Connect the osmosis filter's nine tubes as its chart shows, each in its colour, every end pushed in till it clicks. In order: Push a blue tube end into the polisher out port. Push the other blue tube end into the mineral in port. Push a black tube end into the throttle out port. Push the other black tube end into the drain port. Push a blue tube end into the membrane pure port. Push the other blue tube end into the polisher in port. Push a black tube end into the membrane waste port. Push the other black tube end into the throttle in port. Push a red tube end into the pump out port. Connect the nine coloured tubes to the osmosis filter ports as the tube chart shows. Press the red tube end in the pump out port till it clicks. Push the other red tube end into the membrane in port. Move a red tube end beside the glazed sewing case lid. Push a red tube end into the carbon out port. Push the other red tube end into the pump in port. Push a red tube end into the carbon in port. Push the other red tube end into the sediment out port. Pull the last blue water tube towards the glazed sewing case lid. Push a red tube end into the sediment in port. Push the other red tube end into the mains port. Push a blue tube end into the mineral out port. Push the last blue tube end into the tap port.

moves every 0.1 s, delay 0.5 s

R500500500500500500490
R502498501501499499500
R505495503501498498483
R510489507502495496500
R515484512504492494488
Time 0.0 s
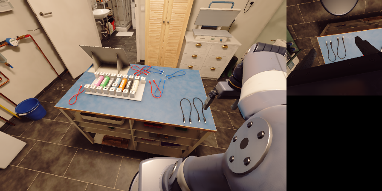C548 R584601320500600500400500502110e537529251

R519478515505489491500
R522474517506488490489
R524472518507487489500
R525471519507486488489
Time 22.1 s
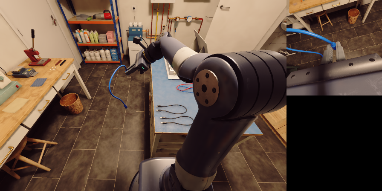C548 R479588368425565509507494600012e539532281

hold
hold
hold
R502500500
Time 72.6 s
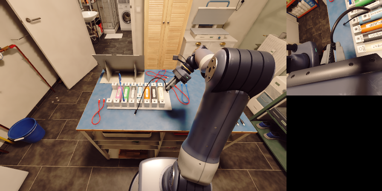C548 R532610362435572475492526596012e552539299

R458480505505494508500
R459481505505494507500
R464482504504495506500
R470485503503496505500
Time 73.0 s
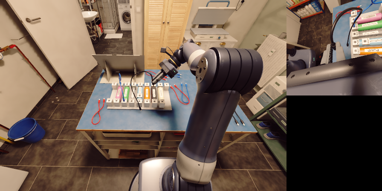C548 R513601364429566473477515596012e547538299

R479489502502497504500
R487493501501498503500
R495496500
R499498499501500501500
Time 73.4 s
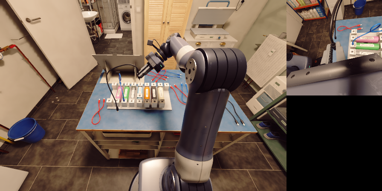C548 R494593367426560470466505594012e541539301

hold
hold
hold
hold
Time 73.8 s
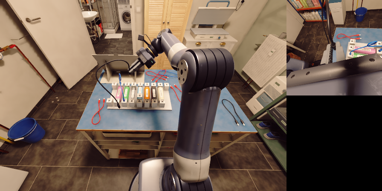C548 R484588368424557468462501592012e538541303

R502499499
R503499499
hold
hold
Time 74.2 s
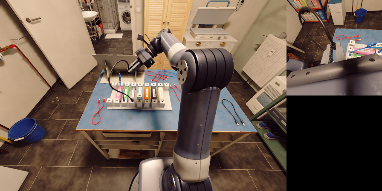C548 R483588368424556469462499592012e538541303

hold
hold
hold
hold
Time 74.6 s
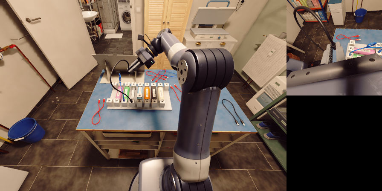C548 R484588368424556469462499592012e538541303

hold
hold
hold
hold
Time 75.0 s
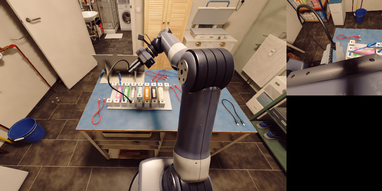C548 R484588368424556469462500592012e538541303

hold
hold
hold
hold
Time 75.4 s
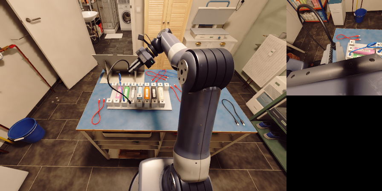C548 R484588368424556469462500592012e538541303

hold
hold
hold
hold
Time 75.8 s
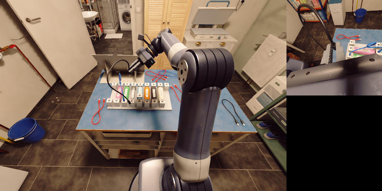C548 R484588368424556469462500592012e538541303

R501504499
R501510499
R501518499
R502526499
R502533499
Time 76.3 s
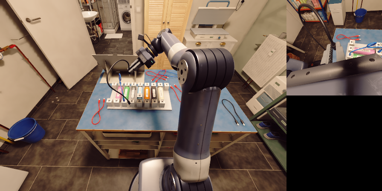C548 R484588368424556469462500592012e538541303

R502537500
R501539500
R501539499
R501539499
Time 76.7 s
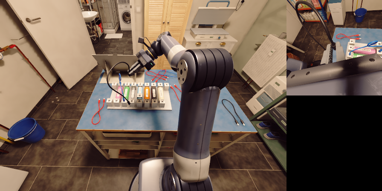C548 R484592368424556469462499592012e538541304

R501539499
R501539499
R501539499
R501539499
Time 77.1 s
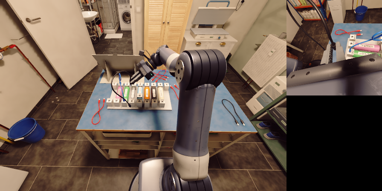C548 R484608368424556468462500592012e538544308

R501537498
R502533497500500499500
R502527497
R501518497
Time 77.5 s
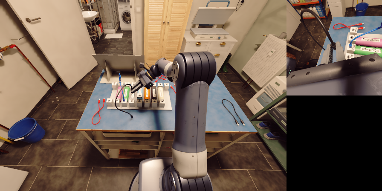C548 R485626368424556468462500592012e537548315

R501510498
R501504499
hold
hold
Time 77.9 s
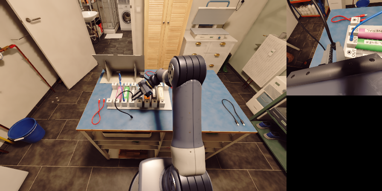C548 R485643367424557468461500592012e537554321

R499499503
R497500508499500501500
R495502513
R493502517500500501500
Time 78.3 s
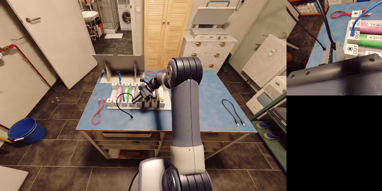C548 R485648367424557468462500592012e536557324

R493503516
R495504513500500501500
R497504508
R499503502
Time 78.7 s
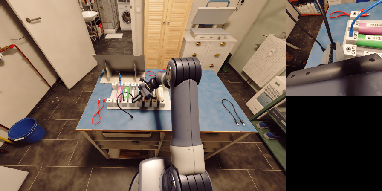C548 R484648369424557468461500592012e536558325

R500502499
R501500499
hold
hold
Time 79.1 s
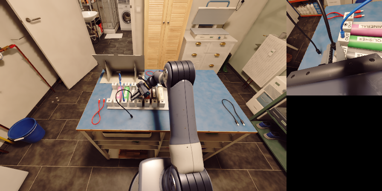C548 R482650376424556467461501592012e535564330

R501500499
R501502499
R501504499
R501505499
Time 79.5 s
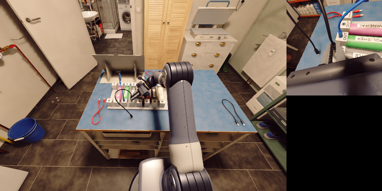C548 R481652377423555468461500592012e535565331

R500505499
R501507498500500500500
R501507498
R501507498
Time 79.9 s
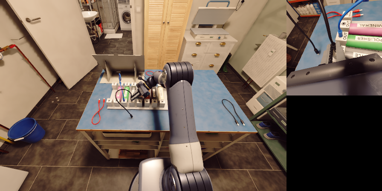C548 R481652377423555468461500592012e535565331

R501508498500500499500
R500510498
R500511498
R500510498
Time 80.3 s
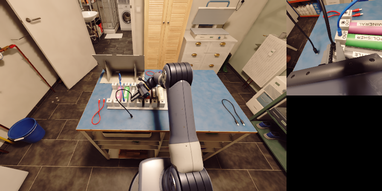C548 R481654377423555468461500592012e535566332

R501512498
R500500500500500500500
R500500499500500498500
hold
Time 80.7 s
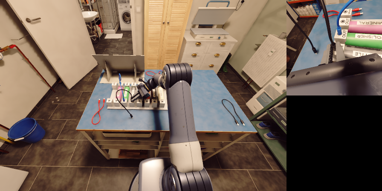C548 R481656377422554468462499592012e535567333

hold
hold
hold
R501500498501500500513
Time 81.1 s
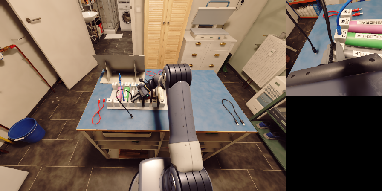C548 R481656377422553468462499592012e535568333

R501500498501500499500
hold
hold
hold
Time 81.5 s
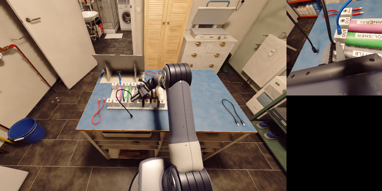C548 R481656377423554468462500592012e535567333

R503498500
R506495501
R512491503
R518487506
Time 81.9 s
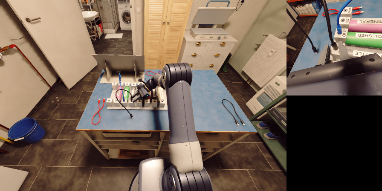C548 R481656377423555468462499592025e535567332

R523485508
R525485508
R521488507
R516493505
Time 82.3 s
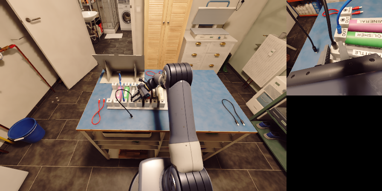C548 R482655377423555468462499592025e535567332

R509497502
hold
R501499499
hold
